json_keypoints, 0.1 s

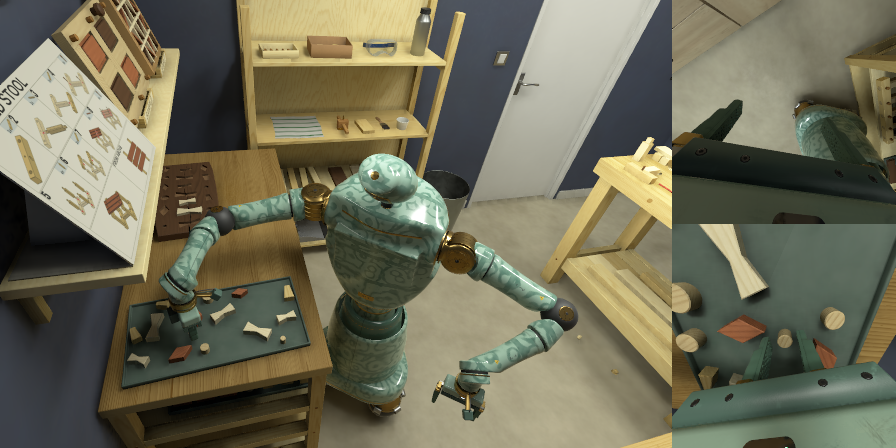R 594 -378 893, 0 0 -100, 53 85 0, 35. L 348 383 701, 0 0 -100, 0 -100 0, 110. Base. Camera 1039 207 1869, -71 -28 -64, -43 90 8
{"right": {"points": [593.8, -377.0, 1013.2, 579.3, -400.9, 893.3, 608.8, -354.1, 893.2]}, "left": {"points": [348.0, 382.7, 821.1, 347.9, 317.7, 701.1, 347.8, 447.7, 701.1]}, "base": [0.0, 0.0, 0.000]}

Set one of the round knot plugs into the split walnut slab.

{"right": {"points": [594.2, -378.0, 1010.5, 580.2, -400.9, 890.4, 609.6, -354.1, 890.7]}, "base": [0.0, -0.1, 0.000]}
